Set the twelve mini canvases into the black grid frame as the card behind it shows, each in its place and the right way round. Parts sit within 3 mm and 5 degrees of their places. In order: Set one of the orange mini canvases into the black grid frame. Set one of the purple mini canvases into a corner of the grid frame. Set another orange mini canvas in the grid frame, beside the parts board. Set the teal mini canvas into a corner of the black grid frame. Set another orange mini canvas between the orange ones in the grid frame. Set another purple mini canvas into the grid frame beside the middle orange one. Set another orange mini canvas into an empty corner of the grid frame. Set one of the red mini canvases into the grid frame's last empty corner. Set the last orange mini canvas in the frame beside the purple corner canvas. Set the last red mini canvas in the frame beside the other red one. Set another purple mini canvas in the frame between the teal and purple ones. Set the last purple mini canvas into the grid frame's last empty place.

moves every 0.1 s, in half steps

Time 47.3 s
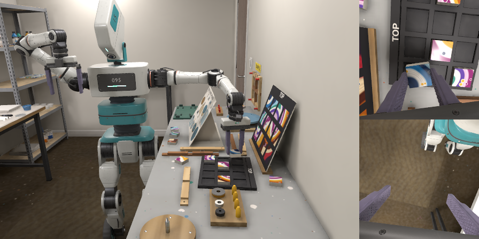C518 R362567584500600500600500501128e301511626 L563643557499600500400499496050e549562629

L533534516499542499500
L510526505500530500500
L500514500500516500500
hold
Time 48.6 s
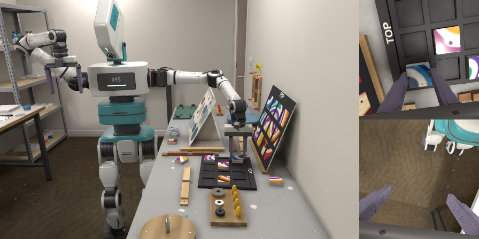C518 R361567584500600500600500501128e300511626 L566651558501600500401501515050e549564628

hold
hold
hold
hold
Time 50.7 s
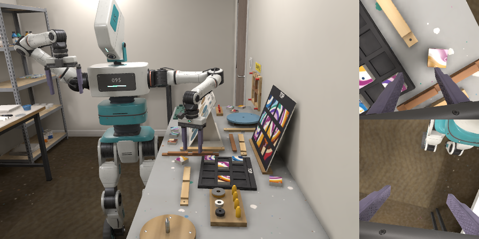C518 R362567584500600500600500501128e301511626 L510641564501600500415501552070e549561628

L424512511501522501500e487494461
L453516507501520501500
L480516502499516501500
L494512500499510501500
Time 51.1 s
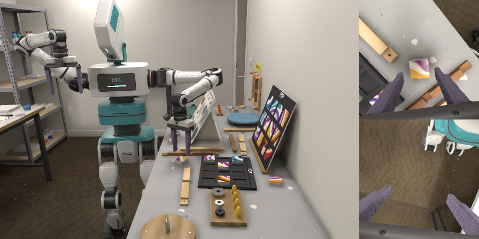C518 R362567584500600500600500501128e301511626 L499644566501600500423501564070e547560621

hold
hold
L500500500
L500504500
L500516500
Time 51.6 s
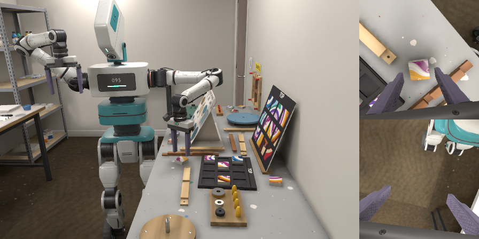C518 R362567584500600500600500501128e301511626 L498645566500600499424501565070e547561621

L500528500501502501500
L500536500
L501538501500502500475
L500530500
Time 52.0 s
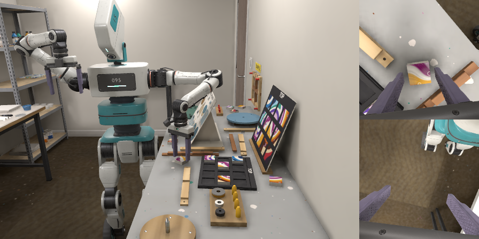C518 R362567584500600500600500501128e301511626 L498652566500600500425500566070e546562620

L500516500500500500500
L500506500
L500502500
hold
hold
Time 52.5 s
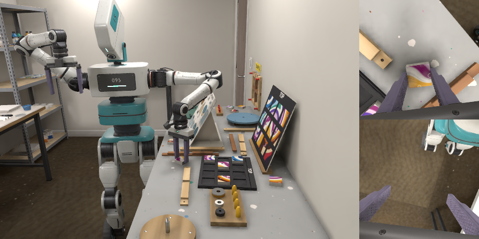C518 R362567584500600500600500501128e301511626 L498654566500600500425500566050e546563619

L500500500500500500494
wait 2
L500490500
L500476500
L504458496
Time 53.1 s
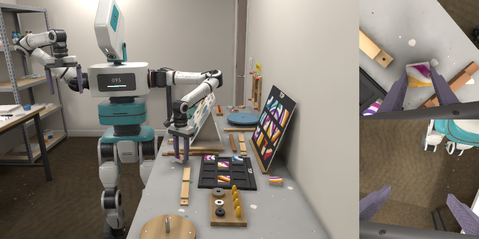C518 R362567584500600500600500501128e301511626 L499651566500600500425500566050e546563620

L510446491500498500500
L524448479500486500500
L540462467500472500500
L551476458501454499500
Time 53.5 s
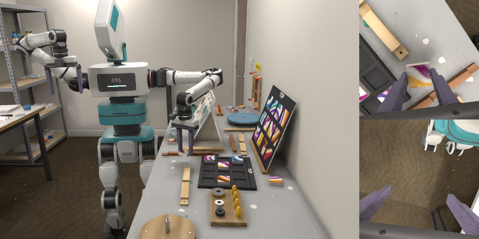C518 R362567584500600500600500501128e301511626 L505641560500600500416500554050e547561622

L554484455501438499500
L554490455500430500500e495494488
L556496455499426499500e495494488
L555498454499426499500e493496483
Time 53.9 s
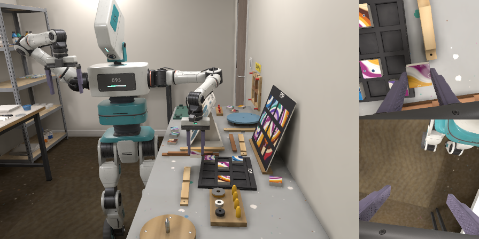C518 R362567584500600500600500501128e301511626 L517639551500600501400499504050e546559620

L554498452499428499500e490498477
L555500454500428500500e489498475
L554502455500428500500e487500474
L555504454499426499500e485498471
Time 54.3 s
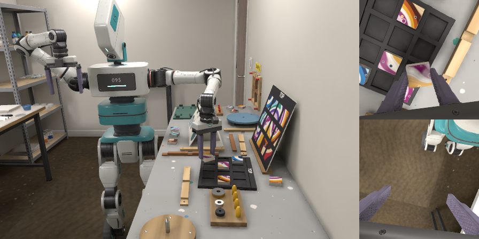C518 R362567584500600500600500501128e300511626 L529639540499600501413499450050e543559614

L555506454499426499500
L554508455499428499500
L553514458500428497500
L548526460500428497500
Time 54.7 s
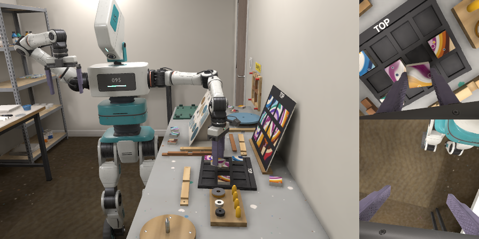C518 R362567584500600500600500501128e300511626 L540642531499600500453500412050e538560606

L540534467499434499500
L525534480499450499500
L509526492499468499500
L501514499500484500500
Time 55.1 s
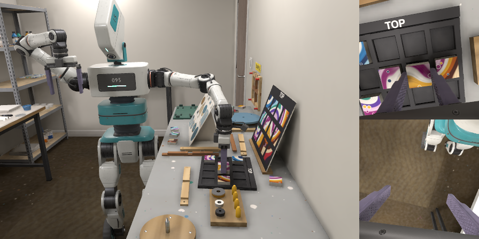C518 R362567584500600500600500501128e300511626 L544648527500600500484500401050e534564600

L500504500
hold
hold
L500504500
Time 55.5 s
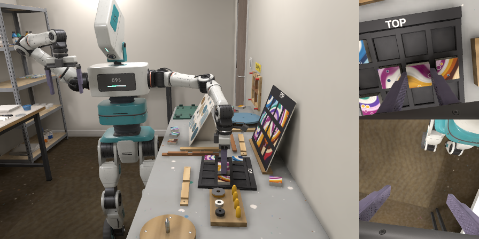C518 R362567584500600500600500501128e301511626 L544648527500600500485500401050e534564600

L500510500499500499500
L500516500
L501518501500500500510
L501512499500500500505
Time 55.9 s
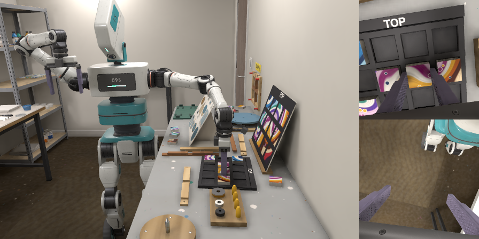C518 R362567584500600500600500501128e301511626 L545652527500600500485500401050e534566600

L499506499
hold
hold
hold
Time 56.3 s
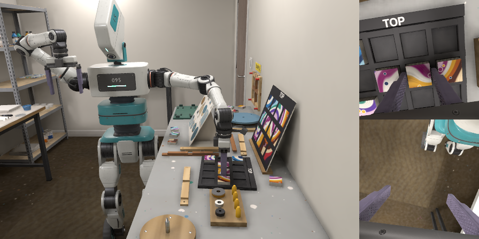C518 R362567584500600500600500501128e301511626 L544652527500600499485500401055e534566600

hold
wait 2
L500490500
L500476503
L491458511
